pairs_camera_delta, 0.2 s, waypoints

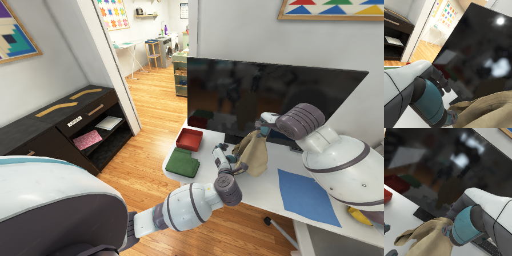R 328 31 618, 4 63 77, 26 -75 60, 0, tips 26 54 150, 31 73 155, 6 65 151. L 206 125 686, 66 -10 74, 68 51 -53, 47, tips 22 -24 153, 29 -92 154, 6 -92 154. Base. Head 25 43. Camera 1080, 0 -73 -68

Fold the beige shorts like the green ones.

R: position x=+0 y=+0 z=+0 thumb thumb_x=+0 thumb_y=+23 thumb_z=-11 index index_x=-1 index_y=-23 index_z=-10 middle middle_x=+0 middle_y=-4 middle_z=-2 | L: position x=+8 y=-2 z=+9 rotation rx=+0.0 ry=+0.1 rz=+0.1 grip=-1 thumb thumb_x=+0 thumb_y=+1 thumb_z=+0 index index_x=+0 index_y=+0 index_z=+0 | base forward=+0 left=+0 turn_left=+0.0
